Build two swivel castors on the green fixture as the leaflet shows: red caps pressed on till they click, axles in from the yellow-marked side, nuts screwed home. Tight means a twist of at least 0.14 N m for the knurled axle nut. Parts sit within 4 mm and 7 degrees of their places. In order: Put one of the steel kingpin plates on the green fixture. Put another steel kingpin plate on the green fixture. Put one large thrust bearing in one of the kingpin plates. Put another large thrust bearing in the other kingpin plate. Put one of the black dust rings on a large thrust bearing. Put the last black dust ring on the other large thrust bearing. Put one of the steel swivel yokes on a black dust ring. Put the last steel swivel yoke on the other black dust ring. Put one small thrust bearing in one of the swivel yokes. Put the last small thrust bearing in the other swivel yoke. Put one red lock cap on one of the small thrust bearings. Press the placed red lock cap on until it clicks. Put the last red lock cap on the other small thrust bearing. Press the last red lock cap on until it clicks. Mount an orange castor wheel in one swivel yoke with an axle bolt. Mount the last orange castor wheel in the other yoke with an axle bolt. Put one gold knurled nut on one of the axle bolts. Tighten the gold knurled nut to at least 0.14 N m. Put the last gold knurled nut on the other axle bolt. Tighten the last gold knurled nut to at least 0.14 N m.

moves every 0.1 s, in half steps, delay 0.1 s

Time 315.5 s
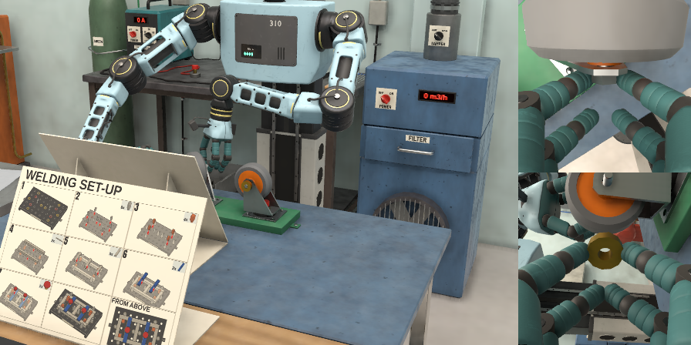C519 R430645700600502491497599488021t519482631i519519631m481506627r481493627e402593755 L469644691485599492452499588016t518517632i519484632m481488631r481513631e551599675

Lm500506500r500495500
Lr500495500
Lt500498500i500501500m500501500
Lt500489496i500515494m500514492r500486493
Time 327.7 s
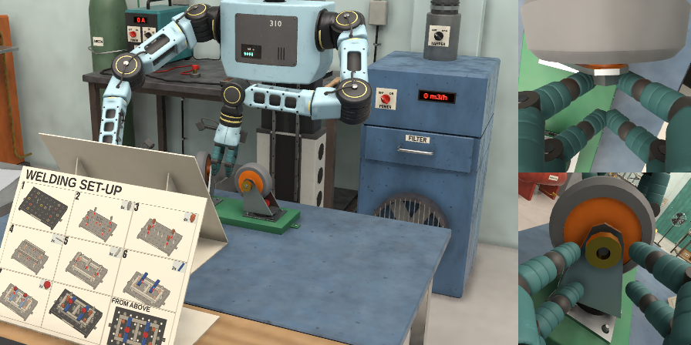C519 R449648685598503482487439422036t519474631i519526631m481526631r481474631e404589745 L475644683483598503517500599013t518515631i519486630m481496630r481507630e560592669

R499480490357504518500 Li502517492
R501480496359504518500 Li502517492
R502478500359504520500 Li502517492
R501478504357504520500e505510505 Li502517492
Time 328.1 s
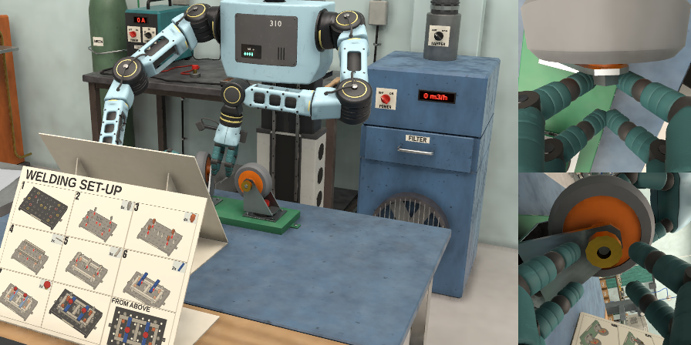C519 R449645683598497480495400492036t519474631i519526631m481526631r481474631e405592747 L475644683483598503517500599013t518515631i519486630m481496630r481507630e560592669

R501478508357504520500 Li502517492
R503480512357502520500 Li502517492
R504482514359502520500 Li502517492
R504486518359502520500 Li502517492
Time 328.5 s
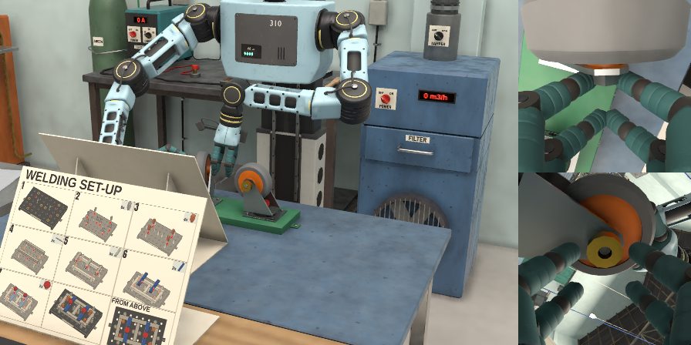C519 R449642684598492483506426567036t519474631i519526631m481526631r481474631e405594749 L475644683483598503517500599013t518515631i519486630m481496630r481507630e560592669

R505490522359502518500 Li502517492
R505494522357502518500 Li502517492
R503498522357502518500e503508508 Li502517492
R505502522357504520500e499506510 Li502517492
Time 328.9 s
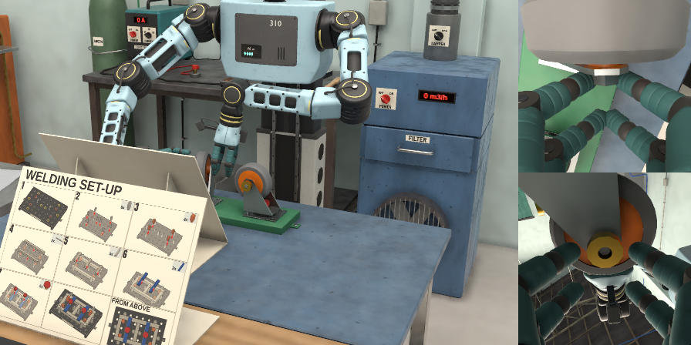C519 R449640687599491489511500599036t519474631i519526631m481526631r481474631e406596751 L475644683483598503517500599013t518515631i519486630m481496630r481507630e560592669

R505506522357504520500e499506510 Li502517492
R504510520357502520500e502510512 Li502517492
R504514518359502520500e503512510 Li502517492
R503516512359502520500 Li502517492
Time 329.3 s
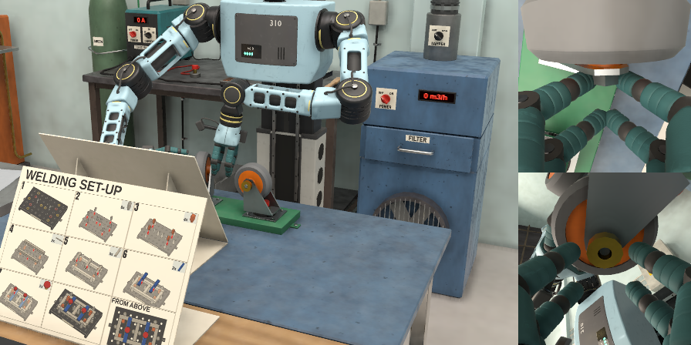C519 R450642691600495493508574567036t519474631i519526631m481526631r481474631e406597754 L475644683483598503517500599013t518515631i519486630m481496630r481507630e560592669

R503518508359502518500 Li502517492
R502518504357502518500 Li502517492
R502520502357502520500 Li502517492
R502518498369502519500 Li502517492
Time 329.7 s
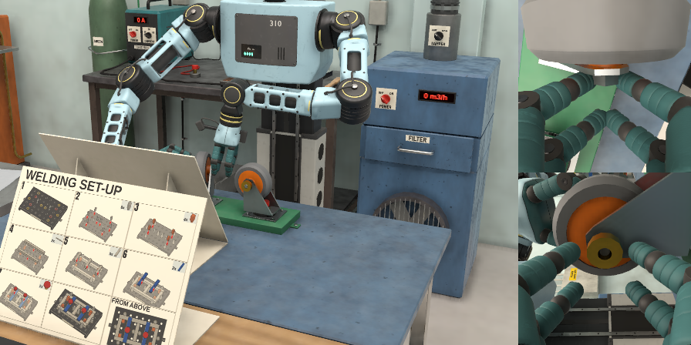C519 R450645692600500494499600492036t519474631i519526631m481526631r481474631e407599756 L475644683483599503517500599013t518515631i519486630m481496630r481507630e560592669

R503514496393502516500 Li502517492
R505508495425502510500 Li502517492
R504504498458502505500 Li502517492
R502500500482500502500 Li502517492
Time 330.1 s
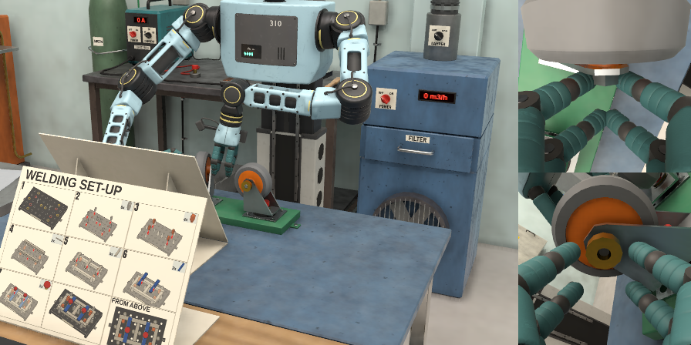C519 R450647691600504492492578438036t519474631i519526631m481526631r481474631e408602757 L475644683483599503517500599013t518515631i519486630m481496630r481507630e560592669

Li502517492
Li502517492
Li502517492
Li502517492
R504500501500500502500 Li502517492
R504500501501498504500t500506500i500494500m500493500r500505500 Li502517492
